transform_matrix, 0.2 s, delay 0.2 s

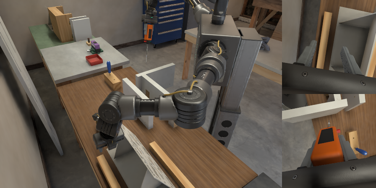R 470 -296 435, 0 37 -93, 68 68 27, 42. L 459 603 257, 24 -26 -94, -75 -66 -1, 54. Base. Camera 188 1114 937, 19 -79 -59, -97 -23 -1
right matrix: -0.729 0.684 -0.004 0.470 0.634 0.678 0.371 -0.296 0.257 0.268 -0.929 0.435; gripper: 0.042
left matrix: 0.613 -0.753 0.238 0.459 -0.707 -0.658 -0.261 0.603 0.353 -0.008 -0.936 0.257; gripper: 0.054
base: 0.000 0.000 0.000

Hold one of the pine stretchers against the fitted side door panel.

right matrix: -0.729 0.684 -0.005 0.470 0.634 0.678 0.372 -0.296 0.258 0.268 -0.928 0.436; gripper: 0.032
left matrix: 0.656 -0.715 0.241 0.459 -0.673 -0.699 -0.242 0.614 0.342 -0.004 -0.940 0.168
